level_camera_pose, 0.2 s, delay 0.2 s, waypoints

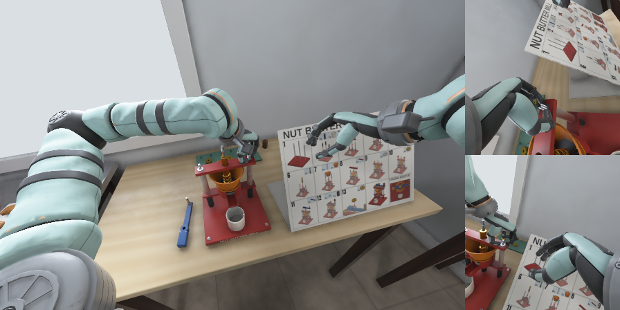R 164 214 270, -49 86 13, -4 -18 98, 26, tips 13 20 105, 20 59 105, 6 59 105. L 22 296 342, 0 100 0, -62 0 -79, 7, tips 15 -24 91, 15 -50 91, 5 -37 54. Base. Head 28 29. Camera 1323, -6 63 78, 100 9 0
R541554318451586513496482598026t500500500i500500500m500500500 L506574335500600500438500421007t500500500i500500500m500500500 B500500500 E500500

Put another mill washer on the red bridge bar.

R541554318451586513496483598026m500499500 L506574335500600501438501421015t500504500i499492501m500501506 B500501499 E495501
